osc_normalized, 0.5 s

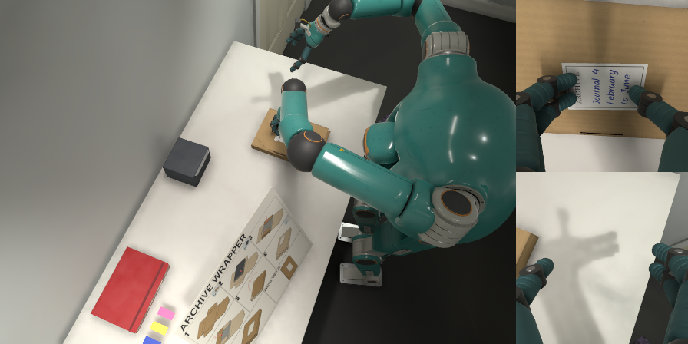R 432 -401 137, 55 9 -83, 17 -99 0, 105, tips 0 -62 145, 12 60 147, -12 60 147. L 405 -139 45, 1 -1 -100, -97 22 -1, 55, tips 0 38 145, 12 -34 146, -12 -35 146. Base. Camera 367 592 1239, 9 -43 -90, -99 -17 -2

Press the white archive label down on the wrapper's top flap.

[0.000, 0.000, 0.000, 0.000, 0.000, 0.000, -0.68, 0.000, 0.000, 0.000, 0.000, 0.000, 0.000, 0.000, 0.000, 0.000, -0.135, 0.014, 0.162, -0.017, -0.056, -0.001, 0.06, 0.000, 0.070, 0.009, 0.000, -0.060, 0.006, 0.000, -0.068, 0.008, 0.000, 0.000, 0.000]
